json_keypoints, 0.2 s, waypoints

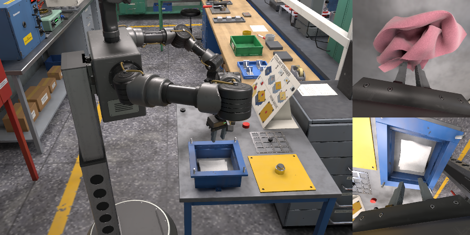R 414 -266 1028, -2 17 -98, -99 -15 0, 36. L 610 237 865, 0 0 -100, 100 -4 0, 22. Base. Camera -44 -1238 1814, 23 81 -54, 96 -29 -3
{"right": {"points": [417.2, -286.1, 1146.0, 442.0, -261.2, 1027.9, 386.5, -269.9, 1027.8]}, "left": {"points": [609.9, 237.2, 984.6, 630.5, 236.6, 864.6, 588.9, 238.4, 864.7]}, "base": [0.0, 0.0, 0.000]}

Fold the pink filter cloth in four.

{"right": {"points": [416.7, -285.3, 1146.5, 441.5, -261.1, 1028.2, 386.0, -268.9, 1028.2]}, "left": {"points": [608.7, 237.0, 985.4, 621.8, 236.5, 865.4, 595.8, 237.6, 865.4]}, "base": [-0.2, 0.0, 0.001]}
